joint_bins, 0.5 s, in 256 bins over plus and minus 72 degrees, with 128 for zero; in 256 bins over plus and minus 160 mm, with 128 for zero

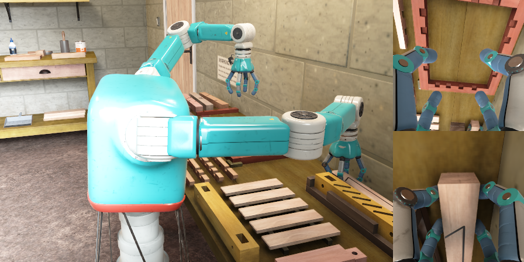R joints 90 29 -71 58 -94 89 -94, 601 -123 26, 4 -1 -100, 77 -64 4, 53, tips 0 -33 123, 33 0 123, 0 33 123, -32 0 123. L joints 123 83 -96 112 -61 90 111, 407 301 207, 0 -1 -100, 50 87 0, 71, tips 0 42 124, 42 0 123, 0 -42 123, -42 0 123. Torso joints 313. Base. Camera 29 -1046 508, 14 94 -31, 99 -15 -2

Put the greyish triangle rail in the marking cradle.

129 128 128 128 129 129 128 74 128 133 125 123 128 123 128 122 123 134 128 123 128 128 128 128 128 128 128 144 128 128 128 128 128 128 128 128 128 128 128 128 128 128 128 128
